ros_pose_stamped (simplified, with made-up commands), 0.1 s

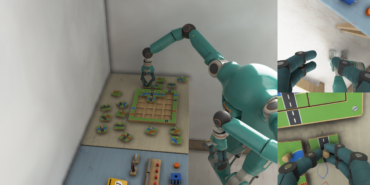R 364 -641 27, 0 0 -100, 82 -57 0, 2, tips 0 -10 146, 12 9 147, -12 11 147. L 403 242 140, 0 1 -100, 0 -100 -1, 27, tips 0 23 145, 12 -21 146, -12 -21 146. Base. Camera 1078 1054 1199, -29 -77 -56, -93 37 -2
right_pose: {position: {x: 0.3635, y: -0.6408, z: 0.0269}, orientation: {x: -0.887, y: -0.462, z: -0.002, w: 0.002}}
right_gripper: {position: 0.0025}
right_thumb: {thumb_x: 0.0000, thumb_y: -0.0096, thumb_z: 0.1457}
right_index: {index_x: 0.0115, index_y: 0.0093, index_z: 0.1466}
right_middle: {middle_x: -0.0115, middle_y: 0.0106, middle_z: 0.1469}
left_pose: {position: {x: 0.4032, y: 0.2422, z: 0.1396}, orientation: {x: -1.000, y: -0.001, z: -0.001, w: 0.006}}
left_gripper: {position: 0.0271}
left_thumb: {thumb_x: 0.0000, thumb_y: 0.0230, thumb_z: 0.1453}
left_index: {index_x: 0.0115, index_y: -0.0212, index_z: 0.1461}
left_middle: {middle_x: -0.0115, middle_y: -0.0212, middle_z: 0.1461}
base: {forward: 0.0000, left: 0.0000, turn_left: 0.000}

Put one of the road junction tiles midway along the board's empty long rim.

right_pose: {position: {x: 0.3639, y: -0.6361, z: 0.0456}, orientation: {x: -0.887, y: -0.462, z: -0.002, w: 0.002}}
right_gripper: {position: 0.0000}
right_thumb: {thumb_x: 0.0000, thumb_y: -0.0078, thumb_z: 0.1448}
right_index: {index_x: 0.0115, index_y: 0.0077, index_z: 0.1460}
right_middle: {middle_x: -0.0115, middle_y: 0.0088, middle_z: 0.1461}
left_pose: {position: {x: 0.4032, y: 0.2424, z: 0.1396}, orientation: {x: -1.000, y: -0.001, z: -0.001, w: 0.006}}
left_gripper: {position: 0.0273}
left_thumb: {thumb_x: 0.0000, thumb_y: 0.0233, thumb_z: 0.1455}
left_index: {index_x: 0.0115, index_y: -0.0217, index_z: 0.1460}
left_middle: {middle_x: -0.0115, middle_y: -0.0217, middle_z: 0.1460}
